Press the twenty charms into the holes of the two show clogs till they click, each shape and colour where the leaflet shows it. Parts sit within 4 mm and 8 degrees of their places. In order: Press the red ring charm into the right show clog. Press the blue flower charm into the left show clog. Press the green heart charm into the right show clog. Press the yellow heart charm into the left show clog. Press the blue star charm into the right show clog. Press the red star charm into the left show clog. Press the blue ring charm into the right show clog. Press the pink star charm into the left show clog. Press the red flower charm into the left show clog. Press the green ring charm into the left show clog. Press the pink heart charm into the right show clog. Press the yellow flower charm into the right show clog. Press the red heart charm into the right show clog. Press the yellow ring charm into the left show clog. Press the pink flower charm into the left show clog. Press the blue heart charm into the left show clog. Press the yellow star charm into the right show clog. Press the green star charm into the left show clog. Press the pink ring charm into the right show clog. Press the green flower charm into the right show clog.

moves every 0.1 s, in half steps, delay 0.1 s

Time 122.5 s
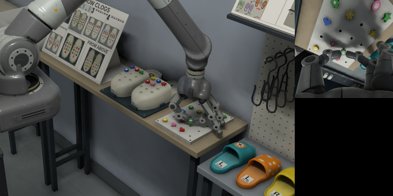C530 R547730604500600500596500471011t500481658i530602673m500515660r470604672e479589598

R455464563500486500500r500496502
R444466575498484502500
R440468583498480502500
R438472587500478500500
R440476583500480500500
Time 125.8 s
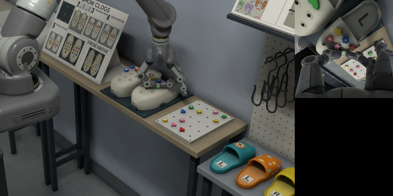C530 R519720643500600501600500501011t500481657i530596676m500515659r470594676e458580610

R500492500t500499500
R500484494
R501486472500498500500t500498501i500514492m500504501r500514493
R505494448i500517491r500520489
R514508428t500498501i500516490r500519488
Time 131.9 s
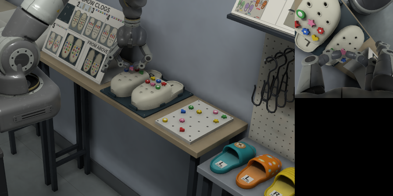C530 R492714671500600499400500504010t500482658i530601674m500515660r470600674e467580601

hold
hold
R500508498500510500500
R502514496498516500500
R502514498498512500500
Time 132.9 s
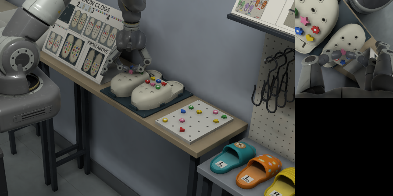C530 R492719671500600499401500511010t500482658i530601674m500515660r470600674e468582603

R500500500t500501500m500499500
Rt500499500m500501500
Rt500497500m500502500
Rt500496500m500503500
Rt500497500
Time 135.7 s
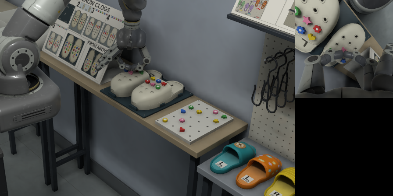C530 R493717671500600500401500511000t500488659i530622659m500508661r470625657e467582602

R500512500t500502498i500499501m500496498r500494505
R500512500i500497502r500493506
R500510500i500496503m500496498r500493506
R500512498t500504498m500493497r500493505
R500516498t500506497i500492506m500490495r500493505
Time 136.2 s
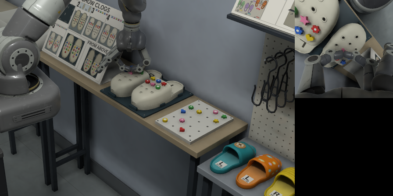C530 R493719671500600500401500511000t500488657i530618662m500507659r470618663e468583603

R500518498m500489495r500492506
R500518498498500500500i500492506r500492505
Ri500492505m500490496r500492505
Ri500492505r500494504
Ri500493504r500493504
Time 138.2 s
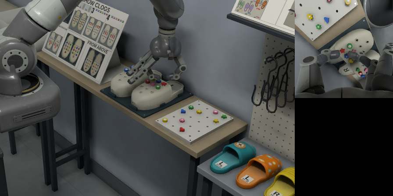C530 R529715642498600501401498486020t500477658i530622660m500521660r470624658e481584582

R595532434500488500500r500501499
R587538442500494498500
R575540454
R565544465498506496500i500503497
R548544479498512494500
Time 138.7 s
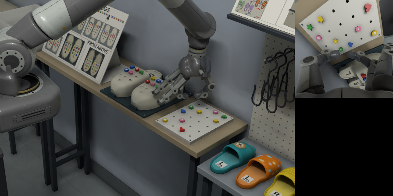C530 R552725627498600501402498482020t500477658i530620661m500521660r470625657e493597576

R528540495498516494500
R516528500498514496500i500503497
R506514502
R500502502500502498500i500503497
Ri500503497
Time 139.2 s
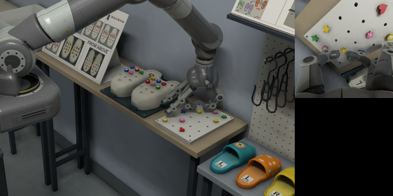C530 R556732626500600500400500491020t500477658i530618663m500521660r470625657e495602578

Ri500503497
R502504500i500503497
R500512502
R500516502i500505496
R500514500i500506495
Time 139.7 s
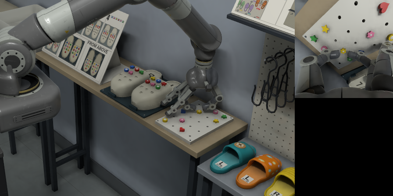C530 R556734627500600500400500491020t500477658i530616665m500521660r470625657e496603578

R500510500
Ri500505496
Ri500505496
Rt500504500i500506495m500495500
Rt500505500
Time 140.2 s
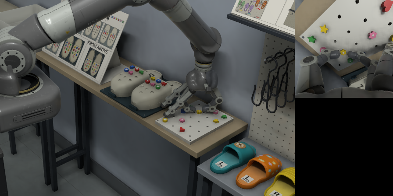C530 R556735627500600500400500491020t500477658i530622660m500520660r470625657e496604578

Rt500505500m500495500
Rt500504500m500495500
Rt500499500m500499500
Rt500500499i500499501m500496498r500498502
Rt500501498i500495505m500495497r500493506
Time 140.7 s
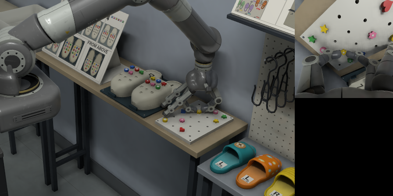C530 R556735627500600500400500491012t500481658i530625657m500515661r470625657e496604578

Rt500502498i500492507r500493506
Rt500504498i500492507m500495498r500492506
Ri500492506m500496498r500492506
Ri500494505r500492506
R500498500i500495503r500492505
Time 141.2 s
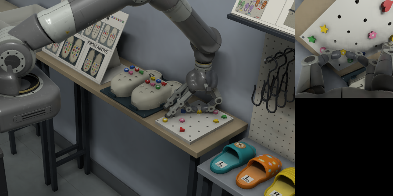C530 R556735627500600500400500491011t500481658i530615665m500514660r470613667e496604578

R500492500i500494504r500492505
R500486500
R500476500i500493504r500493504
R498466500
R486456504500494500500i500495503
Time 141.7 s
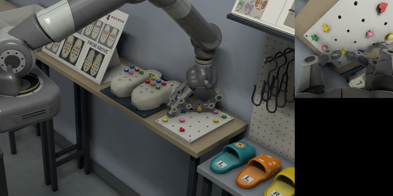C530 R556730627500600500400500491011t500481658i530606671m500514660r470602673e494600578

R470448509502488502500i500495503r500498501
R452444519502484504500
R437446529500484506500
R423454542500488504500
R413464554500494502500
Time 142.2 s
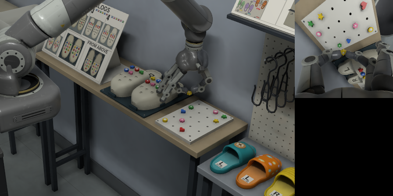C530 R541716633498600501402498479010t500481658i530601674m500514660r470600674e486588577

R403476564
R400486570
R398494574498502500500
R400500574498504498500
R408506572500504498500
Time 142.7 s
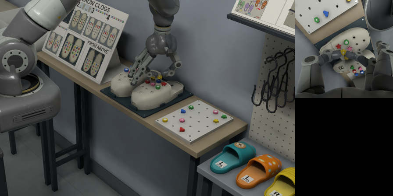C530 R514712653499600500402499479010t500481658i530601674m500514660r470600674e475580587

R417510566500506498500
R431512555500506498500
R447510543500504500500
R472506521500502500500
hold
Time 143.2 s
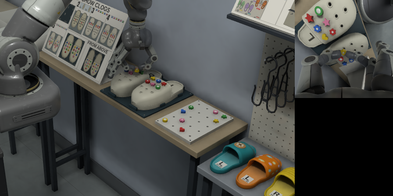C530 R497715666501600500401501484010t500481658i530601674m500514660r470600674e469580597

hold
R500500500
hold
R500506500500498500500
R502516496500494500500
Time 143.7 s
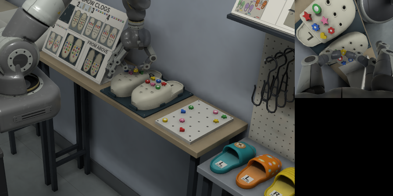C530 R497715666501600500401501483010t500481658i530601674m500514660r470600674e469580597

R502520496500492500500
R502516498
R500510500
hold
Rt500502499m500498499
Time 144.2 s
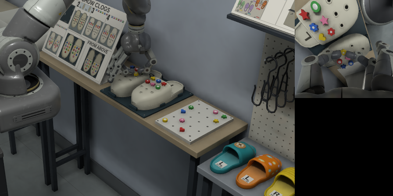C530 R497719666501600500402501480010t500481658i530601674m500515660r470600674e471582598

Rt500500501m500499500
Rt500498500m500501500
Rt500497500m500503500
hold
R500502500t500497501m500502500
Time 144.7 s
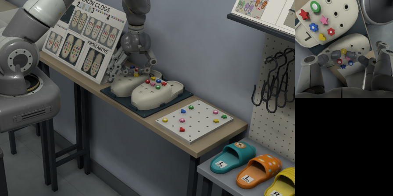C530 R497719666501600500402501480014t500480657i530601674m500517660r470600674e471582598

Rt500497501
hold
R502500500t500497502
R502496500t500496502
R500494500
R500490500
R502490500
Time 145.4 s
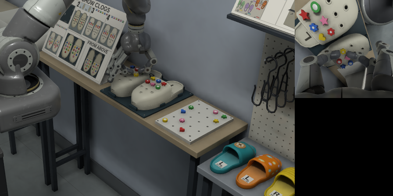C530 R497718665501600500402501480017t500477658i530601674m500517660r470600674e470581598

Rt500501501i500508495m500501500r500508495
Rt500502500i500515490r500516490
Ri500516489r500518488
Rt500502499i500514490r500514490
Rt500506499i500511491m500495500r500511492
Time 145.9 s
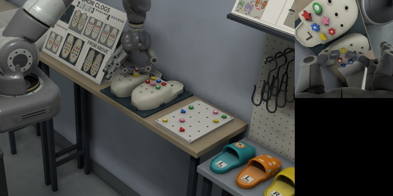C530 R497717665501600500402501480017t500478658i530616664m500518660r470616664e470581597

hold
Rm500495500
Rt500504500m500495500
Rm500495500
Rt500504500m500495500
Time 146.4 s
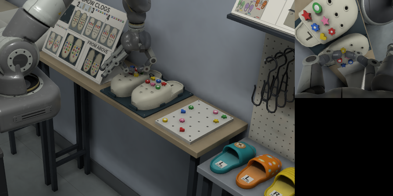C530 R497717666501600500402501480005t500484658i530624657m500512660r470624658e470581597

Rt500504500m500496500
Rt500504500m500497500
R500502500t500504500
R500508500t500501499i500500501m500497499
R500510500t500501499i500496503m500495498r500498502
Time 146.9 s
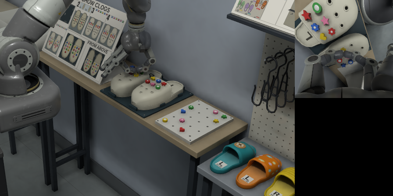C530 R497717666501600500402501480000t500488659i530625657m500508661r470624658e471582598

R500510500t500501498i500494505r500496504
R500512500i500493506r500495504
R500514500t500504498i500495504m500493496r500496503
R500516498t500506497i500492506m500490495r500494505
R500518498t500507497i500492506m500490495r500492506
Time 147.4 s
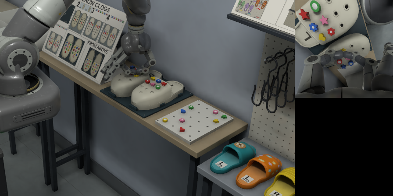C530 R497719666501600500402501480000t500487657i530618663m500506659r470618662e471582598

R500518498i500492505r500492506
Rt500506498i500492505r500493505
Ri500492505r500494504
Ri500492505r500495503
Ri500492504
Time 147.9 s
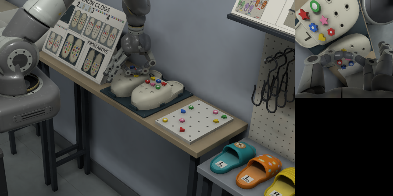C530 R498719666502600501402502480000t500488656i530605671m500506658r470608670e471583598

R498512498i500493503r500497502
R498502498i500494502r500496502
R500490500t500504499i500500501m500493497r500499500
R500476500t500498500i500512494m500501499r500509494
R506468488500508502500t500492500i500518490m500511500r500515490
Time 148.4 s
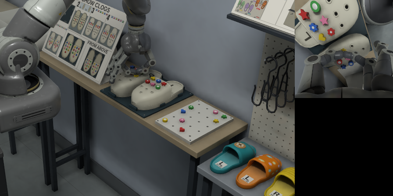C530 R497718666501600500402501480000t500488657i530598675m500506659r470603673e470581597

R517470466500522502500t500490501i500516490m500514501r500516489
R529478445500536502500i500516489r500513490
R542484427500548502500i500513490r500509493
R548490413500558504500
R552494405502566504500
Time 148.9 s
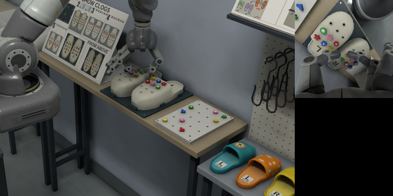C530 R504712654500600500400500506018t500479658i530621660m500520660r470623659e468576590

R556500397504572504500t500499500
R558506393504574502500
R558514393502576502500
R556520397502576502500
R556530403502574500500
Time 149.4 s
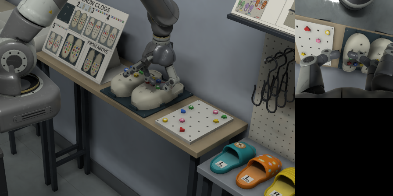C530 R519712626498600504427496569020t500478658i530624658m500520660r470623658e469573577

R554542409500570500500e524516495
R550550423496566500500e532526507
R545556439494560500500e538534513
R539556451492552500500
R531550465494542502500
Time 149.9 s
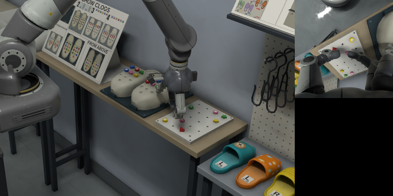C530 R535726601500600503491497600020t500478658i530624658m500521660r470623658e479581576

R518536480496528500500
R508516490
R502500498498502498500
hold
R498500502500498500500
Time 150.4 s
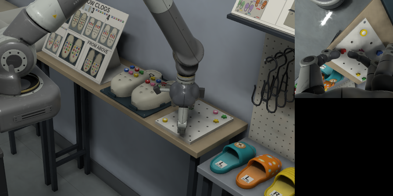C530 R538732597500600500509500600020t500478658i530624658m500521660r470623658e482584578

hold
hold
R502506502
R502514502
R500514500
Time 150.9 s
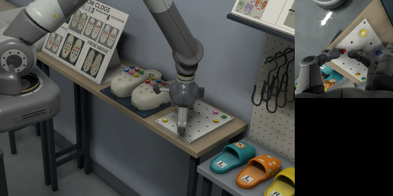C530 R538733598500600500508500600020t500478658i530624658m500521660r470623658e483585579

R498512498
hold
R500502500
hold
Rt500505500m500495500
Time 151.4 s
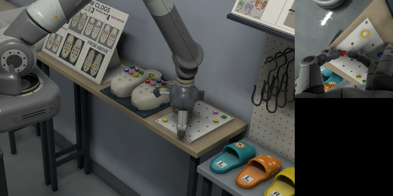C530 R538735597500600500508500600020t500478658i530624658m500521660r470623658e483586579

hold
Rm500495500
Rt500504500m500495500
Rt500499500m500499499
Rt500500499i500499500m500496498r500500499
Rt500501498i500495504m500495497r500496504
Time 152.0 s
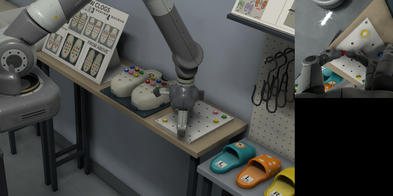C530 R538735597500600500508500600011t500482658i530624658m500516661r470623658e483586579

Ri500493506r500493506
Rt500503498i500494504r500493505
Ri500496503r500494505
Rr500495503
Rt500503499i500493505r500493504
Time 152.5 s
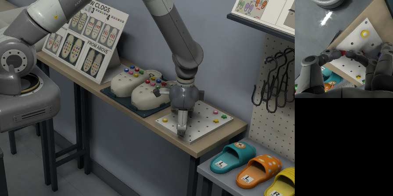C530 R538735598500600500508500600010t500481657i530614666m500514660r470614666e483586578

Ri500495504r500494504
R500498498r500492505
R500490498i500497502r500492505
R500482500i500499501
R500472500r500494503
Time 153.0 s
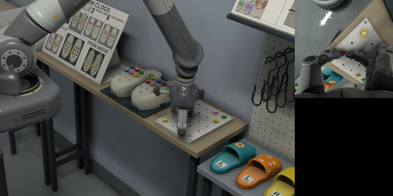C530 R538733598500600501508499600010t500481658i530610669m500514660r470605671e482585578

R494468508498512500500i500499500r500495502
R482468522500534500500i500499500r500496502
R465470539500556500500
R455470549498572500500t500504498i500496502
R449474557498584500500i500494504
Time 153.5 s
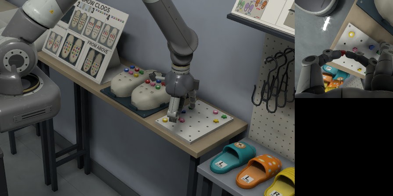C530 R533725604500600500539500592010t500481658i530609669m500514660r470600674e476579582

R443476563500592500500
R441478567500594502500i500495502
R441480567500592502500i500499500m500495498
R439484567500592500500i500499500
R437486569500590500500i500498501
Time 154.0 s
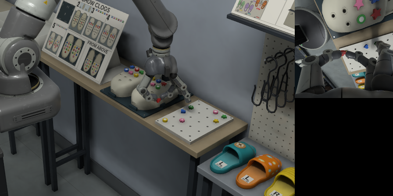C530 R515718623500600500598500519010t500482658i530602673m500515660r470600674e456573600

R437488569500590500500
R439490569500592500500
R439492569500590500500
R439494567500590500500
R441494565500592500500
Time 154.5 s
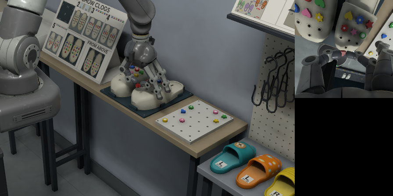C530 R499716640500600500582500443010t500482658i530600674m500515660r470600674e442572611

R443496563500590500500
R447500561500586500500e431520547
R453504555500578500500
R461504545502564500500
R473504529502546500500
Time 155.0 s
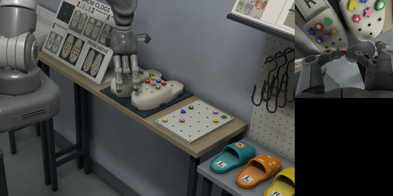C530 R484716658500600500509500400010t500482658i530600674m500515660r470600674e421578625

R488502514500522500500
hold
hold
hold
hold
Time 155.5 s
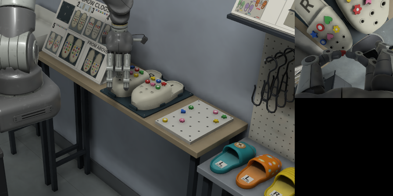C530 R482716660500600500500500400010t500482658i530600674m500515660r470600674e419579626

R502508500500502500500
R506514500500504500500
R504516500
R502514500
R500514500
